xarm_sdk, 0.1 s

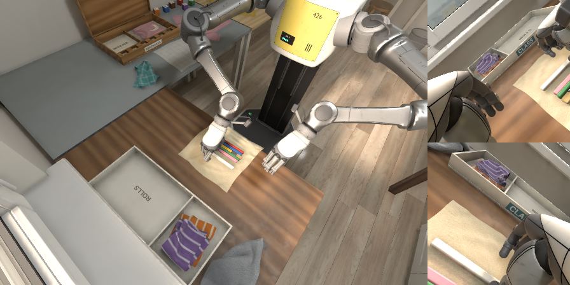R 711 12 23, 1 0 -100, 100 4 1, 23, tips 15 24 122, 17 78 123, 7 47 80, -11 44 71. L 624 225 104, 9 -2 -100, -97 21 -9, 60, tips 12 -12 134, 25 -88 135, 6 -89 135, -12 -90 131. Base. Camera 1082 261 774, -46 -31 -83, -63 77 6
right.set_servo_cartesian([710.6, 12.3, 22.6, 179.5, -0.1, 92.2])
right.set_gripper_position(186)
right.move_thumb(15.3, 23.9, 122.1)
right.move_index(16.8, 78.5, 123.5)
right.move_middle(6.6, 47.1, 80.2)
right.move_ring(-10.9, 43.5, 71.2)
left.set_servo_cartesian([624.4, 225.1, 103.5, -174.9, 0.1, -102.1])
left.set_gripper_position(489)
left.move_thumb(12.3, -12.5, 134.4)
left.move_index(24.6, -88.2, 135.4)
left.move_middle(6.5, -88.5, 135.5)
left.move_ring(-11.6, -89.6, 130.9)
base.move(0.0, 0.0, 0.0)

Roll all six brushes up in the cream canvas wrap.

right.set_servo_cartesian([705.9, 9.6, 22.8, 179.6, -0.1, 91.7])
right.set_gripper_position(124)
right.move_thumb(16.7, 29.3, 122.4)
right.move_index(16.8, 73.3, 123.5)
right.move_middle(6.6, 47.1, 80.4)
right.move_ring(-10.9, 43.5, 70.6)
left.set_servo_cartesian([624.4, 225.1, 103.4, -174.9, 0.1, -102.1])
left.set_gripper_position(486)
left.move_thumb(12.4, -12.2, 134.4)
left.move_index(24.6, -88.4, 135.4)
left.move_middle(6.5, -89.0, 135.4)
left.move_ring(-11.6, -89.4, 130.9)
base.move(0.1, 0.1, 0.0)
